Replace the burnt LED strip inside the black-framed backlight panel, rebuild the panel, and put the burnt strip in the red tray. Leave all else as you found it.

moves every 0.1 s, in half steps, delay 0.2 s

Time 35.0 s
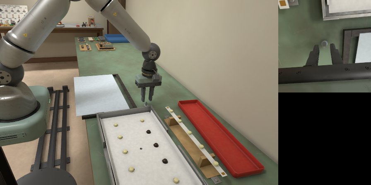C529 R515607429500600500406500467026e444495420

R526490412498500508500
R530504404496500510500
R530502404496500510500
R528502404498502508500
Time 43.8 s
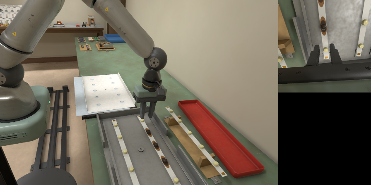C529 R513603385495600499406495468024e444491401

R522502424500500496500
R516500448502500496500
R510500472
R504500486
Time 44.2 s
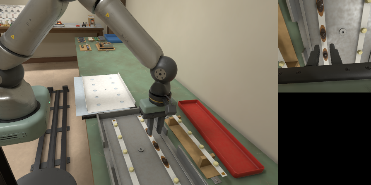C529 R518603365499600500405499468024e449494391

hold
hold
hold
hold
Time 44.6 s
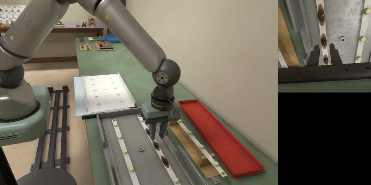C529 R520603361500600501405500468024e449495389

hold
R500500502
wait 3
R502520500
R502538500
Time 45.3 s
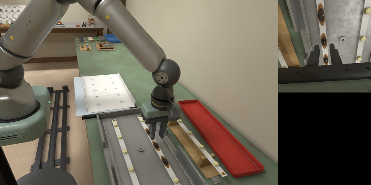C529 R520603361500600500405500468024e449495389

R502542500
R500534500
R500520500
hold
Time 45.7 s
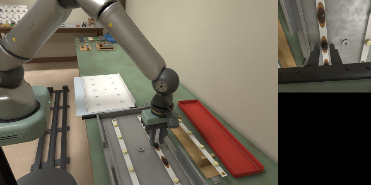C529 R520610361500600500405500468024e452498389

R500500500
R500500500500500500476
hold
hold
hold
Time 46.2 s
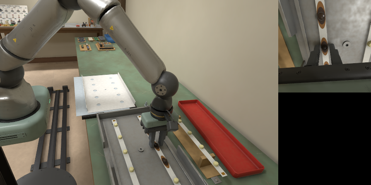C529 R520612361500600500405500468024e453499389

hold
R500500500
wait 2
R500490500
R500480500
R500472500
R500468500
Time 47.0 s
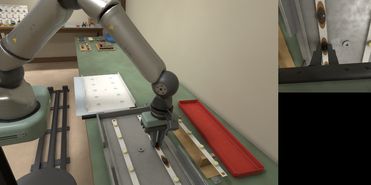C529 R520611361500600500405500468013e453498389

R500456500
R500452500
R500468500
hold
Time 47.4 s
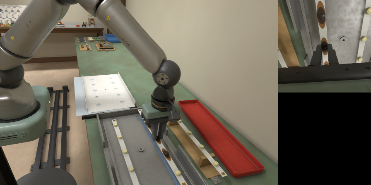C529 R520602361500600500405500468013e450495389

hold
hold
R526500512500500496500
R552500526502502494500
R572502536502504492500
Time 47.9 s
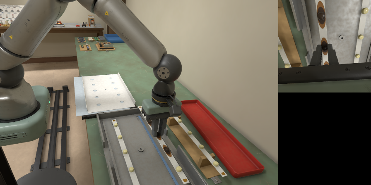C529 R520599361500600501405500468013e448494389

R582500540502504490500
R586500544504504488500
R588500544504504488500
R588498542504504488500
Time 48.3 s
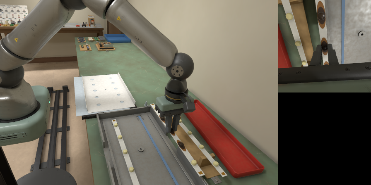C529 R535599368506600502405506470013e455500392

R588500542504504488500
R588500542504506488500
R588502544504506488500
R584510540504504488500
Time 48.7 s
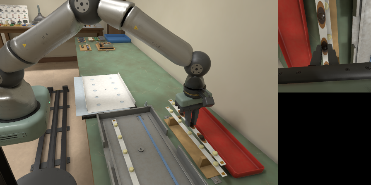C529 R554599378514599504405515473013e463510394

R578520536504504490500
R558532526502502494500
R534538514
R516524506
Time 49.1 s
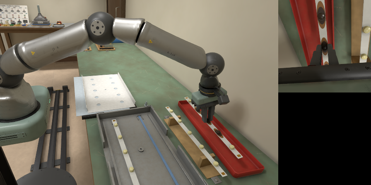C529 R573601387522597507405523477013e472527395

hold
R500498500500500498500
hold
hold
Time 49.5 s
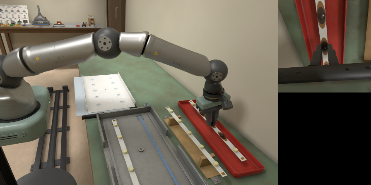C529 R578607389523597507406524477013e475535395

R500522498
R500540498
R500542500
R500528500
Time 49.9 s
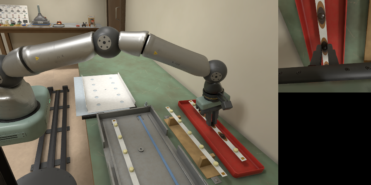C529 R578608389524597507406525477013e475535395

R500516500
R500506500500500500511
hold
hold
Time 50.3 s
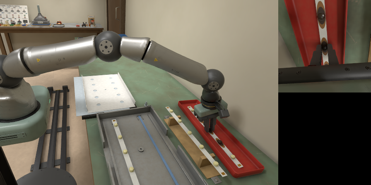C529 R578615389523597507406524477013e476538395

hold
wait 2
R492468498
R480438492500500502500
R458426478498498508500
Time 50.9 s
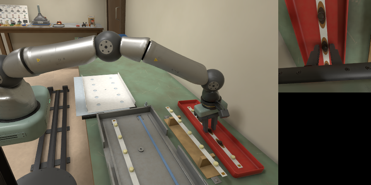C529 R578615389524597507406525477024e476538395

R436440462496494516500
R418460446492490520500
R412482440492490524500
R426494448494492522500
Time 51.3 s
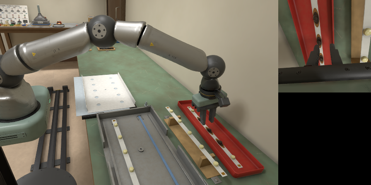C529 R569601384518598506405518475024e471524394

R446496460494492518500
R468498478496496512500
R486500490
hold
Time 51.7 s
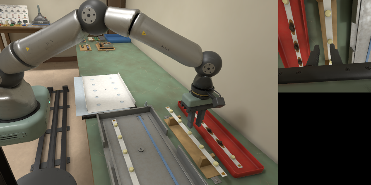C529 R553599373503600501405503468024e466516392

R498500500
hold
R500500500500498500500
hold
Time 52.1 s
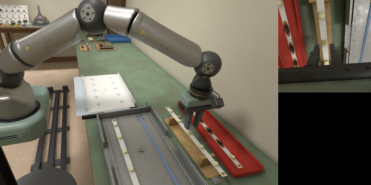C529 R551599372500600500405500468024e466515392

hold
R500514500
R500530500
R502534500
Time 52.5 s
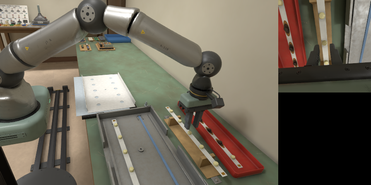C529 R551599372500600500406500467024e466515392

R500528500
R500516500
hold
hold
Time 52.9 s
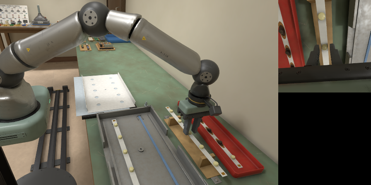C529 R551605372500600500406500467024e467517392

R500500500500500500476
hold
hold
hold
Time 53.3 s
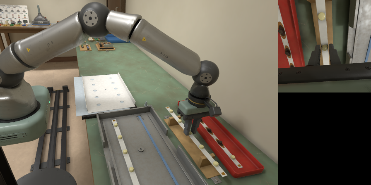C529 R551606372500600500406500467013e468518392

R500498500
R500490500
R500482500
R500478500
R500480500
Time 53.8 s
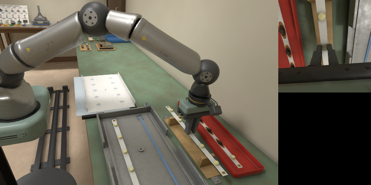C529 R551605372500600500406500467013e467517392

R500486500
R500492500
hold
hold
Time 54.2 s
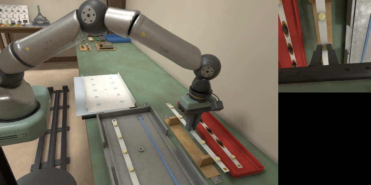C529 R551601372500600500406500467013e467516392

hold
R470500490500500498500
R438502478502500494500
R416500472504500490500
R406504468504500490500
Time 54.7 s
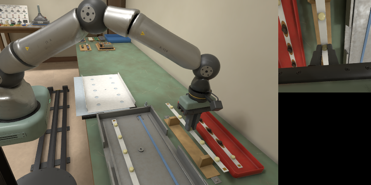C529 R549601371501600500406501467013e465513392

R404506468504500490500
R410514470504500490500
R442532482
R478546492
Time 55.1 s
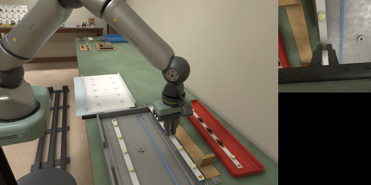C529 R529601364509599503406510467013e451496389

R496544498
R498528500
R500514502
R502506500
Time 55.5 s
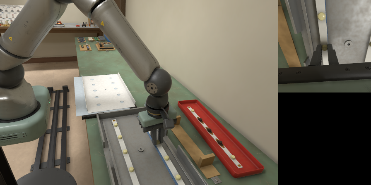C529 R521610361511599504406512467013e449495386

R500502500
hold
hold
R494502498
R490506496
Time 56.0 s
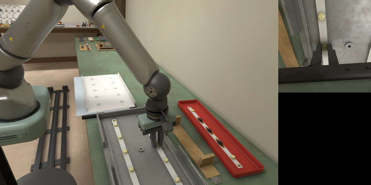C529 R521612361512599504406512467013e450496386

R492506496498500506500
R498508500496500514500
R498510500494500516500
R498510500494502514500
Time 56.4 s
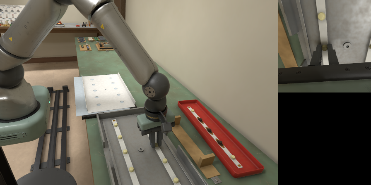C529 R520612361510599504406511467014e450496386

R500516500
R500522500500500504500
hold
hold
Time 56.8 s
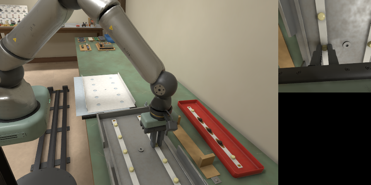C529 R520612361501600500405501468013e453499389

R498510500
R498500500
R498498500
hold
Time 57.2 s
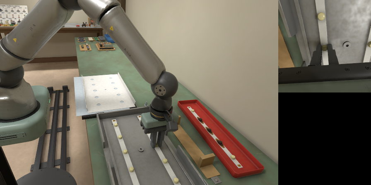C529 R520612361501600500405501468013e454499389

hold
R498498500500500500511
hold
hold
hold
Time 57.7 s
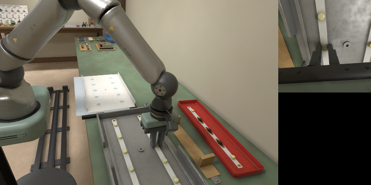C529 R520612361501600500405501468024e453499389

R500482500
R500452502
R494444526500500502500
R482462564498500504500
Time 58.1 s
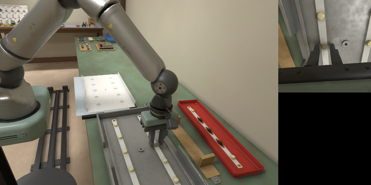C529 R520609361501600500405501468024e453498389

R472484592498500506492
R468496600498500506500
R470500600498500506500
R470502602498500506500
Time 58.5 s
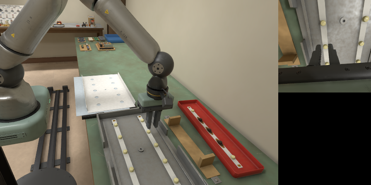C529 R516602373498600499405498468016e446492396

R468502602498500506500
R470502602500500506500
R470502602500500506500
R470502600498500506500e484498534
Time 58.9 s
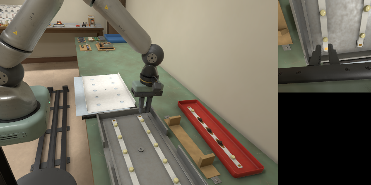C529 R509602396494600497406494468016e441489407

R470502600498500506500
R470502600498500506500
R470502602498500506500
R468502602500500506500
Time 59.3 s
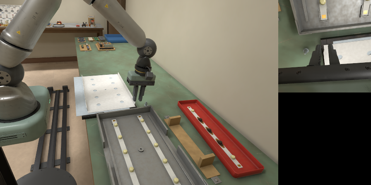C529 R502602421489599496406488468016e438489415

R468502602500500506500
R470502602498500506500
R470500600498500506500
R470502598
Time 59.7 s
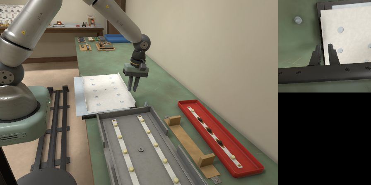C529 R495603444485599495407484468016e435490425

R474502586500500504500
R480502564
R490500540500500502500
R494498520
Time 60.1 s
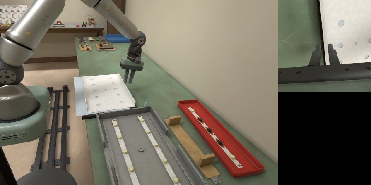C529 R489603464481598494407480468016e433494434

R498500508
hold
hold
hold
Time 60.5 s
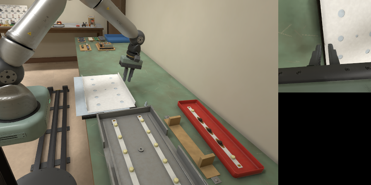C529 R488603468481598494407480468016e433495436

hold
R498520498
R494538496
R492540498
R492532498
R496520498
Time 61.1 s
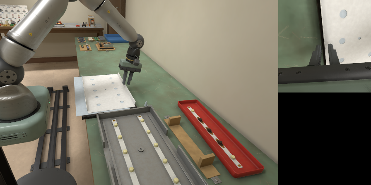C529 R487608468481598494407480468016e434496437

R498506500
R500500500
R500500500500500500484
hold
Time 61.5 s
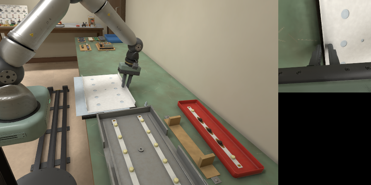C529 R486612467481598494407480468016e435498438

hold
hold
R500496500
R500480500
R500462500
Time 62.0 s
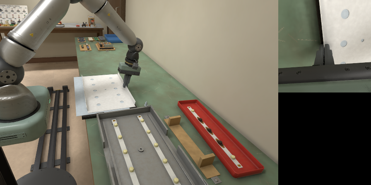C529 R486612467481598494407480468001e435498438

R500450500
R500448500
R500466500
R500488500
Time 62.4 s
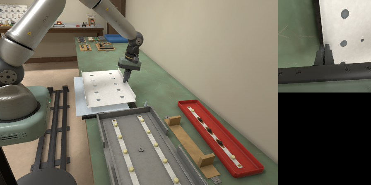C529 R486605467481598494407480468001e433494436

hold
hold
R512500472
R528500440
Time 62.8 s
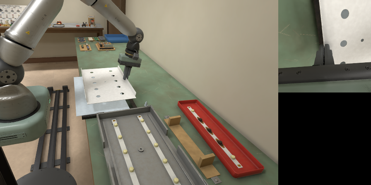C529 R486600467481598494407480468001e431493435

R538500416
R542500406
R546500400
R546500398
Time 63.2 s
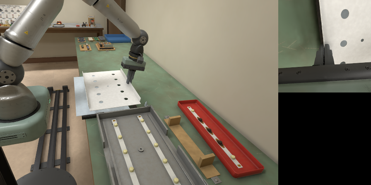C529 R492600453481598494407480468001e433492431

R546500400
R546498400
R546500400
R544500400
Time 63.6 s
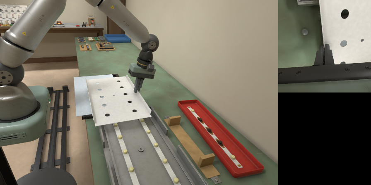C529 R503600431481598494407480468001e439492423

R544500400
R544500400
R546500400
R546500400
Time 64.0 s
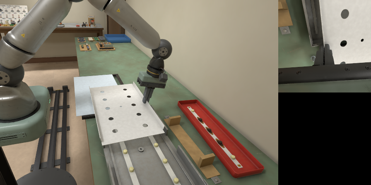C529 R513600409481598494407480468001e446495414

R546500400
R546500400
R544500402
R542500406
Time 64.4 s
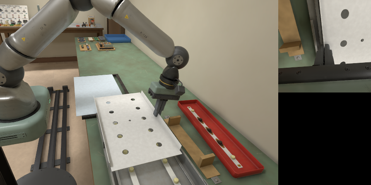C529 R523600386481598494407480468001e454501405

R536500422
R526502444
R514514472
R504526492
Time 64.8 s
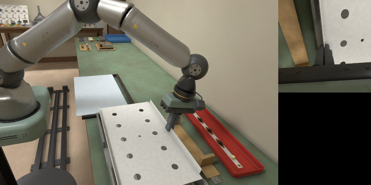C529 R531600367481598494407480468001e462508395

R500530500
R498526500
R500516500
R500508500
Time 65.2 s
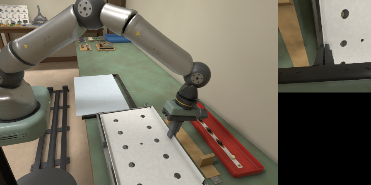C529 R533606365481598494407480468001e464512393

hold
hold
hold
R500506500
R500514500
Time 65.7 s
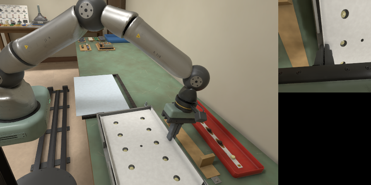C529 R533607365481598494407480468001e465513393

R500516500
R500514500
R500508500
R500504500500500500515
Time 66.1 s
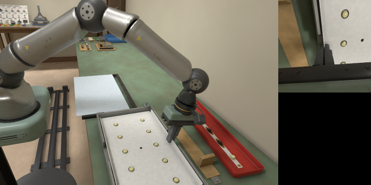C529 R533610365481598494407480468001e465514393

hold
hold
hold
hold
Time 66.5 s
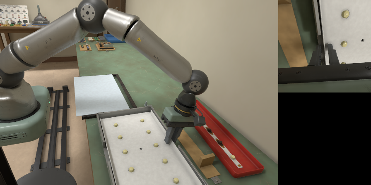C529 R533611365481598494407480468016e466515393

hold
R504472504
R508446514500500500510
R498450542500500498500
R484474572502500494500
R476488590502500492500
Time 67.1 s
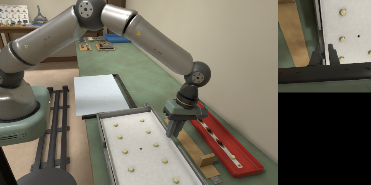C529 R533605366481598494407480468017e465513394

R472496592502500492500
R470500594504500492500
R470500594504500492500
R472502594502500492500
